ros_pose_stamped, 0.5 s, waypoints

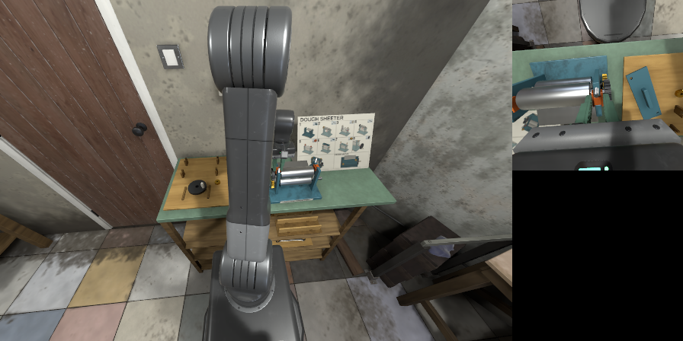R 444 -153 169, 1 -1 -100, -1 100 -1, 20. Base. Head -5 44. Camera -87 -8 684, 71 -7 -70, -9 -100 0
pose: {position: {x: 0.4442, y: -0.1529, z: 0.1687}, orientation: {x: -0.007, y: 1.000, z: -0.003, w: 0.006}}
gripper: {position: 0.0195}
base: {forward: 0.0000, left: 0.0000, turn_left: 0.000}
head: {pan: -0.092, tilt: 0.775}

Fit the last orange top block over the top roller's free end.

pose: {position: {x: 0.4443, y: -0.1524, z: 0.1663}, orientation: {x: -0.007, y: 1.000, z: -0.003, w: 0.005}}
gripper: {position: 0.0345}
